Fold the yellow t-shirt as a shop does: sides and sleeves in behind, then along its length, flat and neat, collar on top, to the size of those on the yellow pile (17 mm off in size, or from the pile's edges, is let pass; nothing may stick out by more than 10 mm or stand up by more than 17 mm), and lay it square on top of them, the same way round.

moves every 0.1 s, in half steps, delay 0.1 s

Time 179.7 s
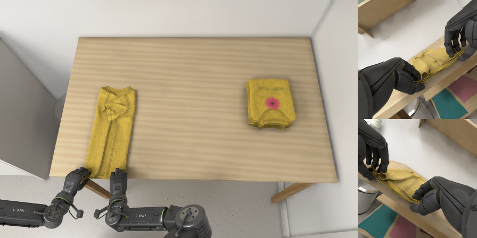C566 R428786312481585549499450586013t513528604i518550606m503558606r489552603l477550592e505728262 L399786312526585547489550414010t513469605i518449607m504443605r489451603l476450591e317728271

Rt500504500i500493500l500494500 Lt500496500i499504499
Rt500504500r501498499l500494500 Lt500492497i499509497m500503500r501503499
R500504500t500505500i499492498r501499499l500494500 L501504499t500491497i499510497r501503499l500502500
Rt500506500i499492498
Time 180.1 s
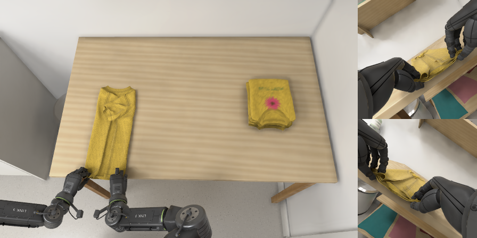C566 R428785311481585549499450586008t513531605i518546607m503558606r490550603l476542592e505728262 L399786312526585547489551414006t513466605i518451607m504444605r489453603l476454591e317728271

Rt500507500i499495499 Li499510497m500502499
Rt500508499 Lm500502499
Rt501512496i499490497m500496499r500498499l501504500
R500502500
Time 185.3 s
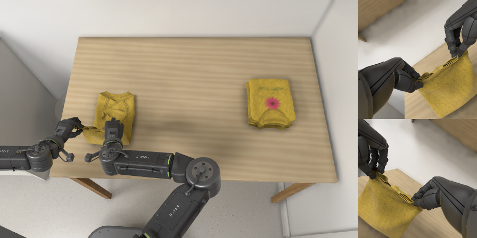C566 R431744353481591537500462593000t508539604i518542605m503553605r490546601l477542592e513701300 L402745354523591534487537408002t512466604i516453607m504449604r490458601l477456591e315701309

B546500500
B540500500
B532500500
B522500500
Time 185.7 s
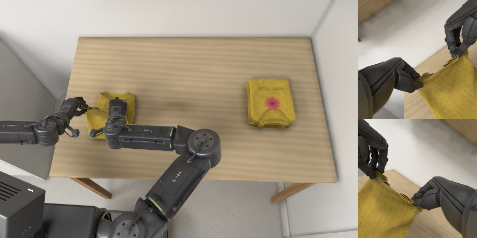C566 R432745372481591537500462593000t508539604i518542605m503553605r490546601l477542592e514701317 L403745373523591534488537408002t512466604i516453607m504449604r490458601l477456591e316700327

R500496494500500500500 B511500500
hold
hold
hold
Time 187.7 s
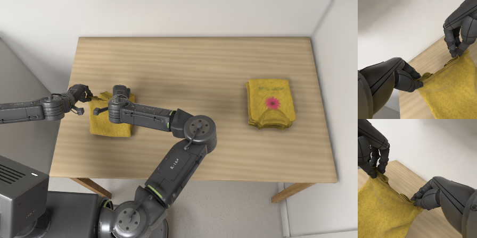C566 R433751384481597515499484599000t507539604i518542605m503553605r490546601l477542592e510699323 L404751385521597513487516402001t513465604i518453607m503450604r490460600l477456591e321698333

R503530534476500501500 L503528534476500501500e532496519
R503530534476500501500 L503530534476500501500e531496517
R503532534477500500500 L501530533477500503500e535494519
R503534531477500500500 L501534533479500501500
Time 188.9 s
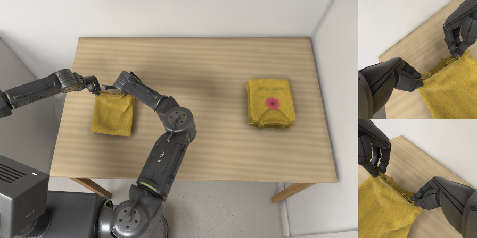C566 R434769399480595478499522598000t507539604i518541605m503553605r490546601l477542592e493704332 L405768401518596476487478403000t513464604i519453607m503450604r491460600l477457591e339703341

R501532518489500500500 L501532518487500501500
R503528517489502500500 L500528517490498501500
R501518510 Lt504470483i497522490m500505498r500499500
L499508504t502478490i498517493m500503499r499498501
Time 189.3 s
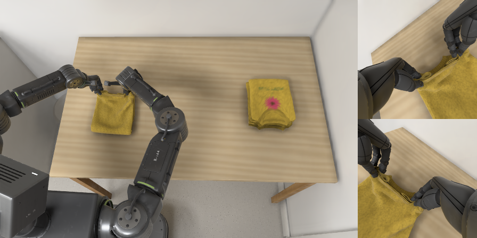C566 R434774402479594471499529596000t507539604i518541605m503553605r490546601l477542592e487708333 L405774404517594469488471405000t513464604i519453607m503450604r491460600l477457591e345707341

Lt502484494i498514495m500501500
L500500497r499498501
Lr500499501
Lt502483493i499515495m500502499
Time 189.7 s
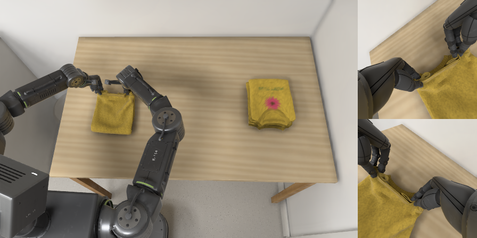C566 R434775403479593471499530595000t507539604i518541605m503553605r490546601l477542592e487708333 L405775404517593469488471405001t512465605i518453607m503449604r490458601l477457591e345707342

hold
R501500499 L499500499r500501500l500501500
R501504501501498499500 L499504501
R501510504 L500510503501502501500
R500514506 L500514506r500501500
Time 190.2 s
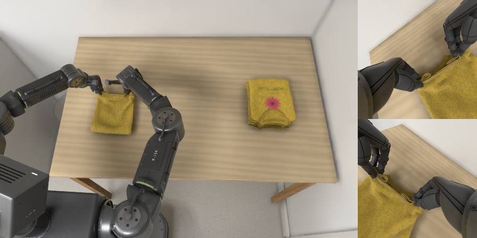C566 R434775403480594471499529596000t507539604i518541605m503553605r490546601l477542592e486708333 L405775405517593469488471405002t512466605i517454607m503449604r490459602l477457591e346708342

R501516507504500499500 L501516507
R501516507 L501516507503500500500
R501514507504500499500 L500514506504500501500
R500514506 L500514506r500501500
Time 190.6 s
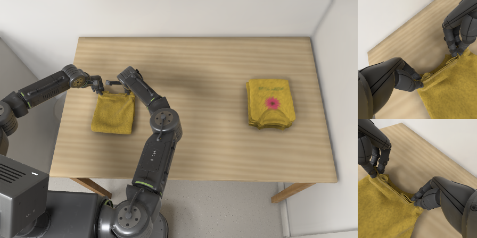C566 R434778405481594472499528596000t507539604i518541605m503553605r490546601l477542592e484710334 L406778406516594469487471405002t512466605i517454607m503449604r490460602l477458591e348710342

R501510504501500499500 L499510504
R501506501 L500506500
hold
hold
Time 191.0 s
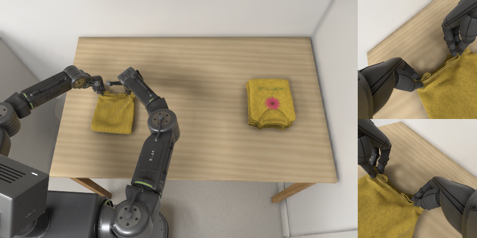C566 R435780406481594473499527596000t507539604i518541605m503553605r490546601l477542592e483711334 L406780407516594470487472405002t512466605i517454607m503449604r490460602l477458591e349711342

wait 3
Rt510531482 L499498499i500514495r500499500
R501498499t508519490i498489495m500496498r500503500l499505500 Lt502491496i501506498m500499500r499494501l498494501
R500498500t506495499i500509501m500504500r500509501l498515501 L500498500t501507499i501493500m500492501r499485502l498486502
R500496500501500499500t506479501i501518501m500510501r500513501l499521500 L499498501501500501500t500517500i500488499m500488501r499479501l499481501
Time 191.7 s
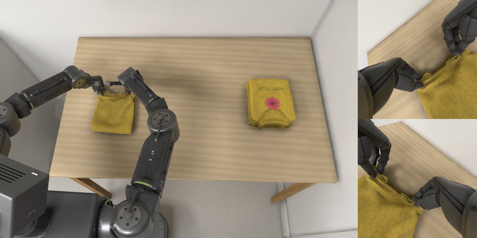C566 R435780406481594473499527596000t506539603i516542605m503554605r490548601l476545592e482711334 L406780407516594471488472405003t512467605i518454606m503449604r489457602l476454592e349711342

R500496500503500500500t508475502i502522500m500510501l501518499 L499496501503500500500t500519500i500482500m500489501r500484500
R500496500t504478500i501517498r500510500 L499496501504500501500t500514500i500485498r501492499l501494499
R500496500504500499500t501491500i500507499 L499494501506500500500t500506500i500492499r501495499l501495499
R501496501506500497500t499499500 L499496501506500500500t500501500i500498499l501496499
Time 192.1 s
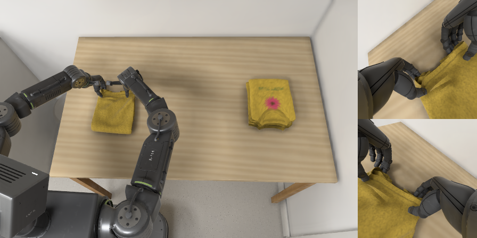C566 R435780407481595474499526596037t513514604i518564605m503564606r490562602l477565592e482711334 L405780408515595472488474404036t513485605i518437606m503437605r489439602l476438592e349710342

R501494501509500497500 L497494503507500501500
R504494501509500497500i500499500 L497494503508500503500
R504494501510500496500 L497494503510500504500
R506494500510500496500 L496494501513500504500
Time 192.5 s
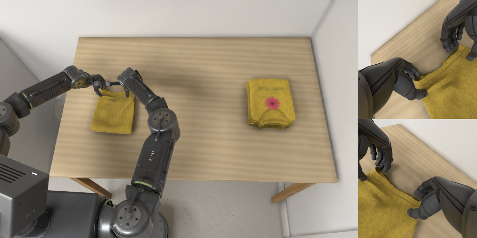C566 R435779408483596478499522598036t512515605i518564605m503564606r490564602l477566592e483710334 L405779409514596476488478403036t513485605i518437605m503436605r490436602l477434592e348710342

R506494500511500494500 L496494501513500504500e497488503
R506494500510500496500 L496492501510500504500
R503494500507500496500
L499496499504500501500
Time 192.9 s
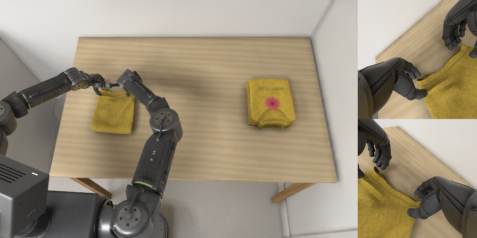C566 R436779409486598484500516599036t512515605i518564605m503564606r490564602l477566592e485710333 L404779410512598482488483402036t513485605i518437605m503436605r490436602l477434592e347708342

hold
hold
hold
hold
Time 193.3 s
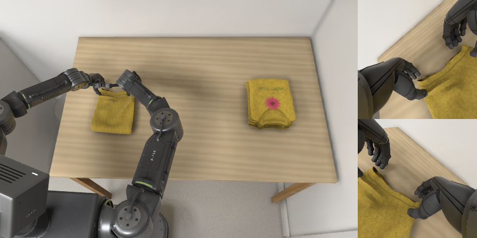C566 R436778409486598485500516599036t512515605i518564605m503564606r490564602l477566592e485709333 L404778410512598483488485402036t513485605i518437605m503436605r490436602l477434592e347708342

hold
hold
R501498496
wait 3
R500498500t500505500i500496500m500494500r500495500l500494500 L500498500497498500500t500494500i500505500m500505500r500505500l500505500
R500498503499500501500 L500498503
R499500504t500505500i500496500m500494500r500495500 L500500506t500495500i500505500m500506500r500505500l500505500
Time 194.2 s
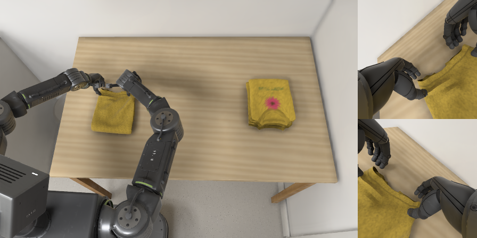C566 R436778409487598485500516599031t512517605i518562605m503561606r490562602l477562592e485710333 L404778411512598483489484402031t513482605i518439605m503439606r490438602l477437592e348708342

R500500506499502501500t500501499i500500501m500499499r500497500 L500500506497500500500t500495499m500502500r500503500
R500502506t501508498i500496499m500498499 L500502506t501488497i500505499m500503499
R499502504t500502500i500498500m500499500 L501504504t500499500i500501500m500501500
R500506503499500499500t500504499i500497499 L501506504t500503501
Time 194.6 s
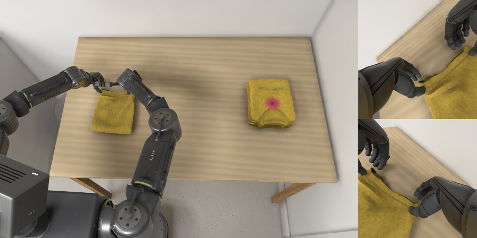C566 R436779410486598484501517599022t513523603i518558605m503557605r490558602l477560592e483710334 L404779412512598481489482402017t513473603i518444605m503443605r490442602l477440592e350709342

R500508500t501509498i500494499m500497499 L500508503
R500512500t500498501i500500501m500501500 L500510500
R499514499i500502501 L500514500500500500500
R500514497m500502501 L501514499
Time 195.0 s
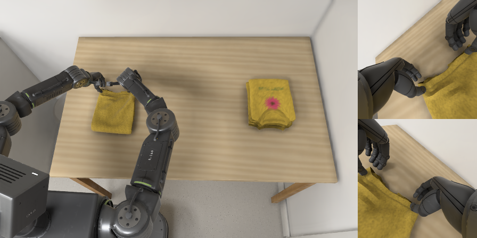C566 R436781411486598483501517598017t513526604i518555605m503556605r490557602l477560592e481712334 L404781413512597481489482402022t513478605i518443605m503443605r490442602l477440592e351710342

R500514497i500501500 L500514497
Re490502499
hold
hold
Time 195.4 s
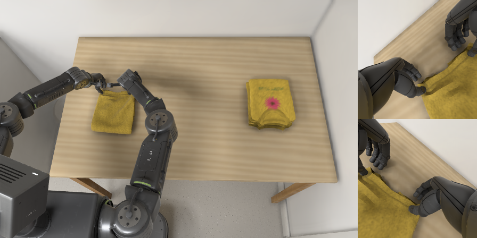C566 R436783411486598483501517598023t513522605i518557605m503558605r490557602l477560592e480712334 L404783413512597481489482402022t513478605i518443605m503443605r490442602l477440592e352711342

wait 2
L500500497
R500500497
R500502497 L500502497
R500504497 L500502497
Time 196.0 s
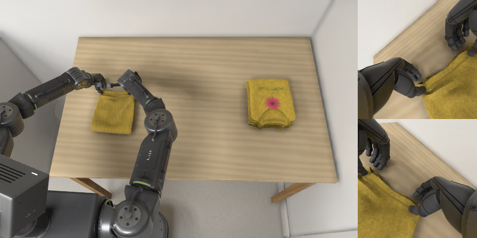C566 R436783411486598483501517598023t513522605i518557605m503558605r490557602l477560592e480712334 L404783413512597481489482402022t513478605i518443605m503443605r490442602l477440592e352711342

R500504497 L500504497
L501504496
R499502496
hold
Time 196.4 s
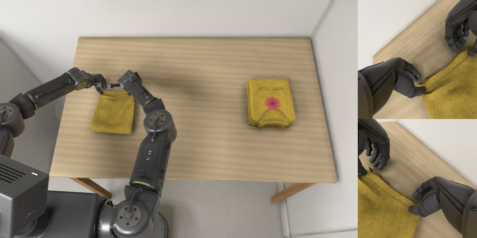C566 R436784411486598483501517598023t513522605i518557605m503558605r490557602l477560592e480713334 L404784413512597481489482402022t513478605i518443605m503443605r490442602l477440592e353712342

hold
R500500497 L500502497t500500499m501499500
Rt500506500i500494500m500495500r500495500l500495500 Lt500494500i500505500m500505500r500505500l500505500
R500500494 L500500494t500495500
R500498492t500506500i500494500m500495500r500495500l500495500 L500498492i500505500r500505500l500505500
R501498490t500506500i500494500m500495500r500495500l500495500 L500498492t500494500i500505500m500505500r500505500l500505500
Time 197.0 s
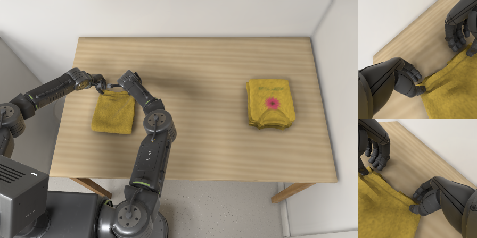C566 R436784411486598483501517598014t513525605i518552606m503553605r490553602l476555592e480713334 L404784413512597481489482402015t513475605i518448605m503448605r490447602l477445592e352712342

R500496492t500506500i500494500m500495500r500495500l500495500 L500498492i500505500m500505500r500505500l500505500
R500496492t500506500i500494500m500495500r500495500l500495500 L500498492t500494500i500505500m500505500r500505500l500505500
R500498492t500507499i500493499m500494499r500495500l501495500 L500498492t500494500i500506500m500505500r500505500l500505500
Rt500508500i500493499m500494500r500495500l501495500 L499498493t500493500i500506500m500505500r500505500l500506500
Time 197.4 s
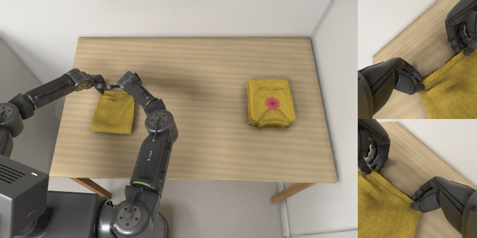C566 R436784410486598483501517599003t513531605i518546606m503548606r490547602l476549592e481712334 L404784412512597481489482402005t513470605i518453606m503453605r490453602l476451592e351711342

Rt500508499i500494498m500494499r500495500l500495500 Lt500493500i500506499m500506500r500505500l501506500
Rt500509498i500494498m501494499r500495500l500495500 Lt500491499i500507498m500507499r500505500l501506500
Rt500508498i499498499m501497499r500495500l500494500 Lt500491498i500503499m501504499r500505500l500505500
Rt502521493i498492497m501496497 Lt501479493i498511496m501507497
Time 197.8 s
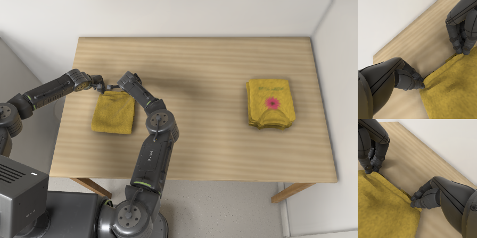C566 R436784409486598483501517598000t512533606i519543606m503543606r489541602l476543592e482712334 L404783411512597481489482402000t513468606i518456606m503457607r489459602l477458592e351711342

Rt504533486i497486494m501493496 Lt503466485i497518492m501510495
Rt506540478i498480490m501490494 Lt505459478i497522489m501512493
hold
Ri495483491m499487493
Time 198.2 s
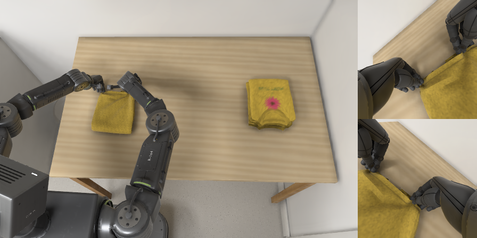C566 R436784409486598483501517598000t513543604i520541605m506546607r489539602l477539592e482712334 L404784411512597481489482402000t511456603i518461605m503462604r489461602l476460592e351711342

R500498497t505530481i496482491m498485493 Lt506471482
L500498497
hold
L500498497
R499494496 L500494497
R500488494 L500488494
R500480492 L500480492
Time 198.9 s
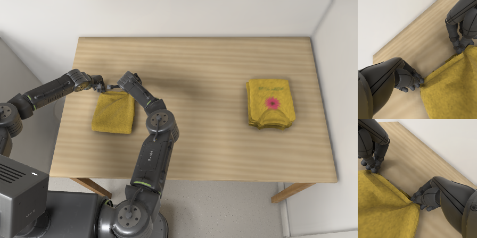C566 R436783409486598483501517598000t513543603i519542605m507547607r489539602l477539592e482712334 L404783411512597481489482402000t512455603i519460605m504462605r489461602l476460592e350711342

R499474490 L500474489
R499470487500500503500 L499468484501500499500
R500466483 L497464483
R500462477503500503500 L499460479503500497500
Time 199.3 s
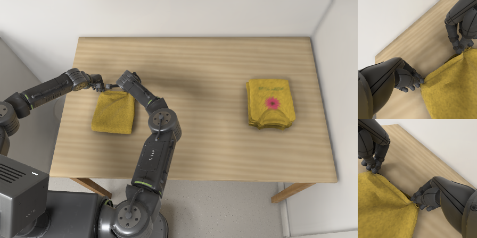C566 R436779408486598483501517599000t513543603i519542605m507547607r489539602l477539592e485709333 L404779410512598481489483402000t512455603i519460605m504462604r489461602l476460592e347708342

R499458473 L497458475503500497500
R500458472506502503500 L499458470506500497500
R500460472 L497462472t500507502i499499501m499497501r500496500l500496500
R499472479503500503500 L499474479t500508502
